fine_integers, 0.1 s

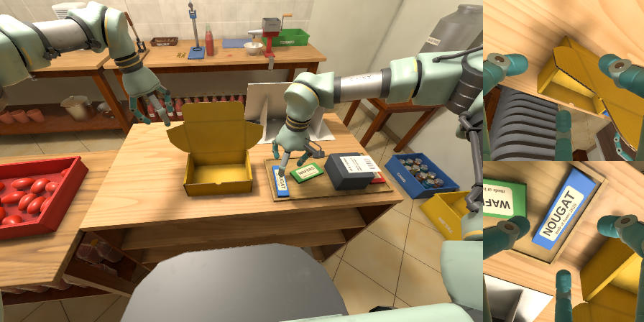R 488 -191 974, 0 0 -100, 4 100 0, 71, tips 0 -44 146, 38 22 147, -38 22 146. L 626 200 1084, -1 -17 -98, 90 -44 7, 75, tips 0 45 146, 39 -23 146, -39 -23 146. Base. Camera 107 -8 1413, 68 -6 -73, -9 -100 0
48801,-19054,97416,-603,-31405,-27,7143,0,-4372,14634,3797,2208,14661,-3763,2180,14647,62636,20018,108448,25428,15765,-1455,7466,0,4525,14642,3927,-2285,14629,-3926,-2260,14637,0,0,0

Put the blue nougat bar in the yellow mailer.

49560,-18522,95741,-894,-31388,-34,7140,0,-4363,14636,3789,2201,14683,-3795,2120,14643,62624,19990,108450,25437,15771,-1448,7453,0,4527,14640,3894,-2274,14625,-3946,-2250,14634,0,-24,-4
